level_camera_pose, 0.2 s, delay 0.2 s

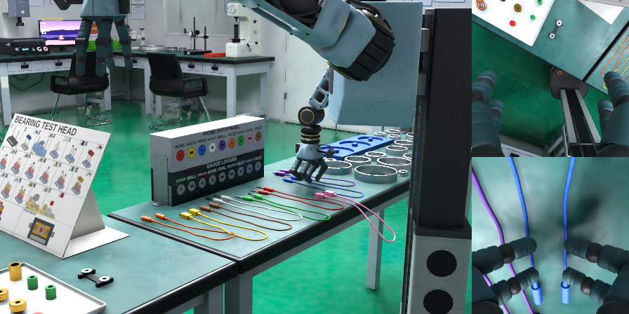R 235 531 1824, 0 100 -1, -69 -1 -72, 24, tips 19 -20 109, 19 20 109, -19 20 109, -19 -20 110. L -237 95 1095, 0 100 0, 20 0 98, 112, tips 19 66 131, 19 -66 131, -19 -66 131, -19 66 131. Base. Camera 538, 0 24 97, 100 0 0
R559633706500600499431499428024t500500500i500500500m500500500r500500500 L441524524500600500520500598112t500500500i500500500m500500500r500500500 B500500500

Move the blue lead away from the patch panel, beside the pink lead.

R570636699500600500432500427024
